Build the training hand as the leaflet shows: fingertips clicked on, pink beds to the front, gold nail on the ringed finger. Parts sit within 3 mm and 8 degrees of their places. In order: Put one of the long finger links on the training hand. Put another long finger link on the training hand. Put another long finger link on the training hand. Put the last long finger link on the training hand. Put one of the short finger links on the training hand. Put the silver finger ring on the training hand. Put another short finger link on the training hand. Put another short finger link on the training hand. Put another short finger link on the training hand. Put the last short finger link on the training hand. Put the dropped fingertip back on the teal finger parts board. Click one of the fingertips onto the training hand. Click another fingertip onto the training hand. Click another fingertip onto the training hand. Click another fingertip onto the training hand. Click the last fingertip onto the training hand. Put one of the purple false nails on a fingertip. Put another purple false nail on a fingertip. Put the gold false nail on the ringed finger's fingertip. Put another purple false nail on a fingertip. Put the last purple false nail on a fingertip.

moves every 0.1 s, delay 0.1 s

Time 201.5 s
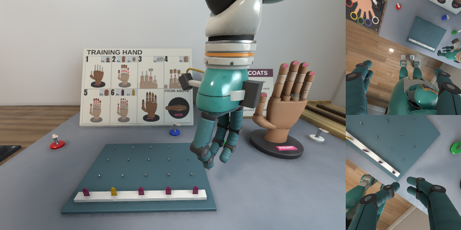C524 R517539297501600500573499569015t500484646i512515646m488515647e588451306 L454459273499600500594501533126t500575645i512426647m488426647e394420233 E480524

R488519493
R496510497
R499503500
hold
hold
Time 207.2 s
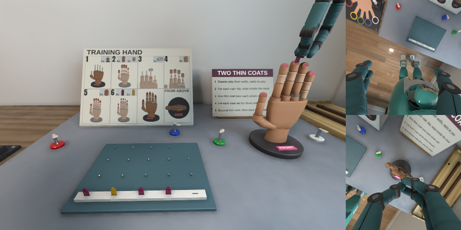C524 R575495336503598518579486560000t500496645i512505646m488504646e626437273 L454458273500600500594501533126t500575645i512426647m488426647e394420233 E480524

R500502501
R500503501498500500500
R500503501496500500500
R500504501496500500500
R500504501496500500500
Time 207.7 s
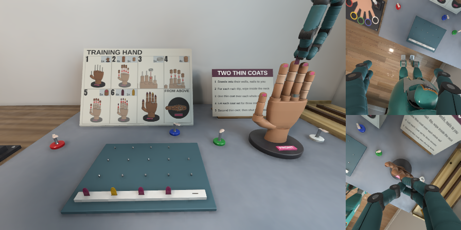C524 R575496337503599515579488561000t500496645i512505646m488504646e625437274 L454458273500600500594501533126t500575645i512426647m488426647e394420233 E480524

R500503501
hold
hold
Rt500505498i500495498m500496498
Rt500502499i500498499m500499499
Rt500499500i500501500m500501500
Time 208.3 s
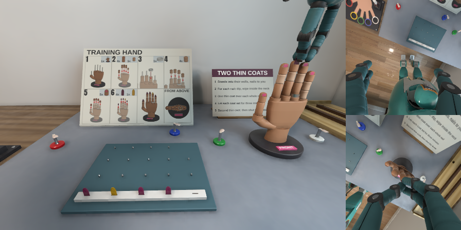C524 R575497337503599512579490561000t500496645i512505646m488504646e625438275 L454458273500600500594501533126t500575645i512426647m488426647e394420233 E480524

Rt500498500i500502500m500502500
Rt500497500i500504500m500503500
Rt500496500i500505500m500504500
Rt500489500i500510500m500508500
Rt500491500i500506500
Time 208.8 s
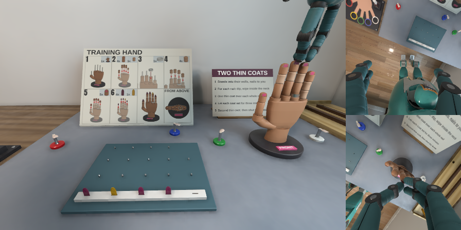C524 R575497337503599512579490561000t500493645i512509646m488507646e625438275 L454458273500600500594501533126t500575645i512426647m488426647e394420233 E480524

Rt500494500
Ri500500501
hold
R500499500
R500498500
R499496500499501500500
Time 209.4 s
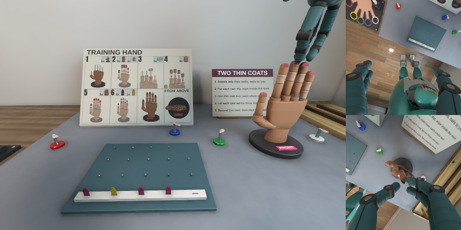C524 R575497337503599512579490561013t500484645i512514647m488514646e625438275 L454458273500600500594501533126t500575645i512426647m488426647e394420233 E480524

R497492498499504500500
R490486495500511500500
R482484490499520500500e491492507
R472493485499532501500
R464506482499541501500
